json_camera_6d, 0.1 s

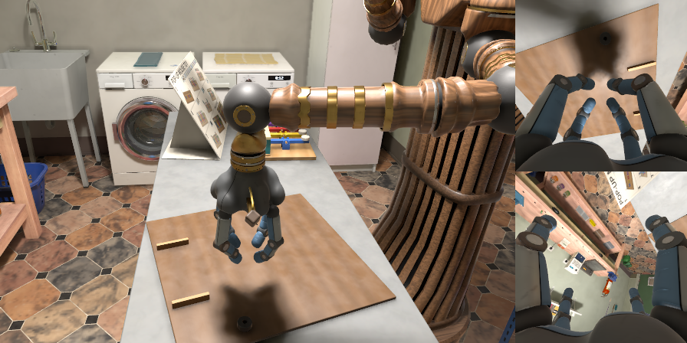R -200 -597 1122, -57 79 22, 26 43 -87, 195, tips 0 -110 179, 109 0 179, 0 109 179, -109 0 179. L -21 147 775, -2 88 47, -64 35 -68, 39, tips 0 29 179, 29 0 179, 0 -30 178, -29 0 178. Base. Camera 611, 3 -89 -46
{"right": {"position": [-0.200, -0.597, 1.122], "rotation": [0.782, 0.434, 0.447, 0.258, 0.427, -0.867], "gripper": 0.195, "thumb": [0.000, -0.110, 0.179], "index": [0.109, 0.000, 0.179], "middle": [0.000, 0.109, 0.179], "ring": [-0.109, 0.000, 0.179]}, "left": {"position": [-0.021, 0.147, 0.775], "rotation": [0.770, 0.317, -0.554, -0.638, 0.353, -0.684], "gripper": 0.039, "thumb": [0.000, 0.029, 0.179], "index": [0.029, 0.000, 0.179], "middle": [0.000, -0.030, 0.178], "ring": [-0.029, 0.000, 0.178]}, "base": [0.000, 0.000, 0.000]}

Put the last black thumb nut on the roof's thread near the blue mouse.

{"right": {"position": [-0.200, -0.597, 1.122], "rotation": [0.782, 0.434, 0.446, 0.258, 0.426, -0.867], "gripper": 0.195, "thumb": [0.000, -0.110, 0.179], "index": [0.109, 0.000, 0.179], "middle": [0.000, 0.109, 0.179], "ring": [-0.109, 0.000, 0.179]}, "left": {"position": [-0.022, 0.176, 0.730], "rotation": [0.774, 0.312, -0.551, -0.633, 0.349, -0.691], "gripper": 0.039, "thumb": [0.000, 0.029, 0.178], "index": [0.029, 0.000, 0.179], "middle": [0.000, -0.030, 0.178], "ring": [-0.029, 0.000, 0.178]}, "base": [0.000, 0.000, 0.000]}
